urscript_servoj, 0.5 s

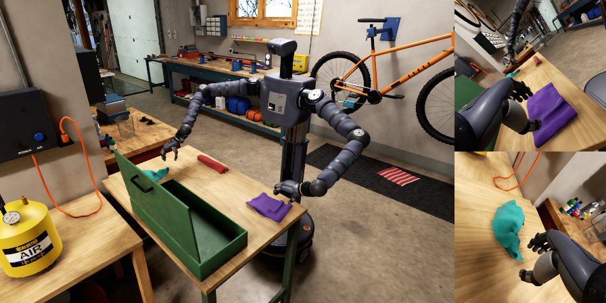R joints 85 51 -119 79 43 -51 98, 629 -423 88, 5 -4 -100, 78 -62 6, 50, tips 15 14 124, 21 80 125, 4 80 125, -13 80 122, -27 82 109. L joints 52 67 -78 74 -34 71 71, 453 337 110, 0 -38 -93, 0 93 -38, 54, tips 15 -13 124, 21 -81 125, 4 -81 125, -12 -82 121, -27 -84 110. Torso joints 775. Base. Camera 1371 953 926, -59 -66 -46, -74 68 -2
servoj([1.4806, 0.8850, -2.0822, 1.3841, 0.7470, -0.8890, 1.7162]) # right
rq_move(121) # right
set_thumb([0.015, 0.014, 0.124]) # right
set_index([0.021, 0.080, 0.125]) # right
set_middle([0.004, 0.080, 0.125]) # right
set_ring([-0.013, 0.080, 0.122]) # right
set_little([-0.027, 0.082, 0.109]) # right
servoj([0.9106, 1.1714, -1.3556, 1.2922, -0.5915, 1.2418, 1.2338]) # left
rq_move(112) # left
set_thumb([0.015, -0.013, 0.124]) # left
set_index([0.021, -0.081, 0.125]) # left
set_middle([0.004, -0.081, 0.125]) # left
set_ring([-0.012, -0.082, 0.121]) # left
set_little([-0.027, -0.084, 0.110]) # left
set_torso([0.775])
set_base([0.000, 0.000, 0.0000])

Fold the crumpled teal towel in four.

servoj([1.3385, 0.6838, -2.0197, 1.0142, 0.8948, -0.9098, 1.7424]) # right
rq_move(103) # right
set_thumb([0.015, 0.011, 0.124]) # right
set_index([0.021, 0.083, 0.125]) # right
set_middle([0.004, 0.083, 0.125]) # right
set_ring([-0.013, 0.083, 0.122]) # right
set_little([-0.027, 0.086, 0.109]) # right
servoj([0.9094, 1.1714, -1.3560, 1.2930, -0.5910, 1.2405, 1.2327]) # left
rq_move(111) # left
set_index([0.021, -0.082, 0.125]) # left
set_middle([0.004, -0.082, 0.125]) # left
set_ring([-0.012, -0.082, 0.122]) # left
set_base([0.000, 0.000, -0.0001])
